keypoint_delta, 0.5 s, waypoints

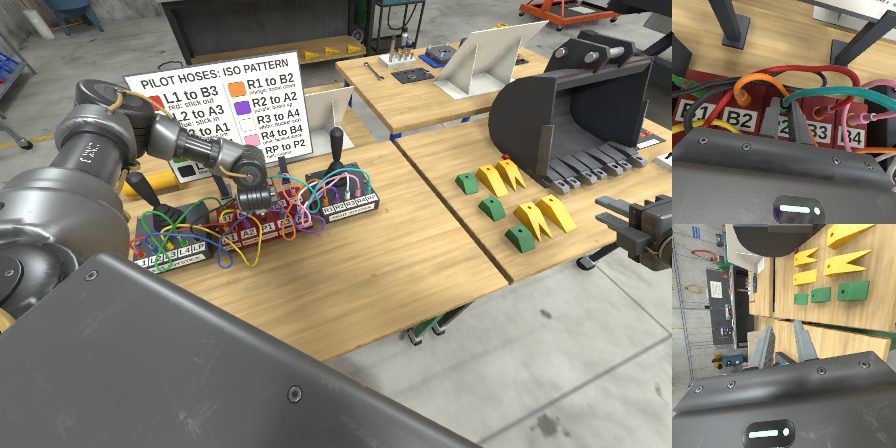R 521 389 328, 4 44 90, 42 81 -41, 27. L -245 623 566, -23 75 62, 94 2 34, 13. Base. Head 25 53. Camera 694, 0 80 60, 100 0 0

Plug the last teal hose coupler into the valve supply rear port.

R500500502499500501499500501 L500506500488498498512499506 B500500500 E500500
